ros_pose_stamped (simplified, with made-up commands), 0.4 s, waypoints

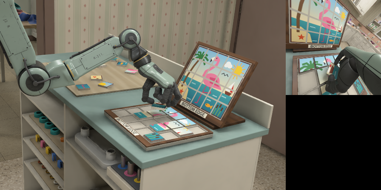R 644 76 58, 0 1 -100, 91 -41 -1, 26, tips 22 25 129, 23 88 131, 8 54 77, -14 52 68. Base. Camera 377 -1286 611, 14 93 -35, 99 -12 7
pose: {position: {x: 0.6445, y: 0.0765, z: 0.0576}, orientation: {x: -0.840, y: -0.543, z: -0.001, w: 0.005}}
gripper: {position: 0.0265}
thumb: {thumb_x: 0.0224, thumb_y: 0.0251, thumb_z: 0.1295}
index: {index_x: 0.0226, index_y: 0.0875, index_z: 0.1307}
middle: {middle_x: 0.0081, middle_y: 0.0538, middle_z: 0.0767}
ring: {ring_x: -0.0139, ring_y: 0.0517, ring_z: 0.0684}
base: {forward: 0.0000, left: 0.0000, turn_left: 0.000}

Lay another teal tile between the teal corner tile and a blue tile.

pose: {position: {x: 0.6513, y: -0.0219, z: 0.0527}, orientation: {x: -0.944, y: -0.330, z: 0.003, w: 0.001}}
gripper: {position: 0.0115}
thumb: {thumb_x: 0.0233, thumb_y: 0.0370, thumb_z: 0.1262}
index: {index_x: 0.0241, index_y: 0.0766, index_z: 0.1268}
middle: {middle_x: 0.0081, middle_y: 0.0538, middle_z: 0.0766}
ring: {ring_x: -0.0139, ring_y: 0.0517, ring_z: 0.0683}
base: {forward: 0.0001, left: 0.0000, turn_left: 0.000}
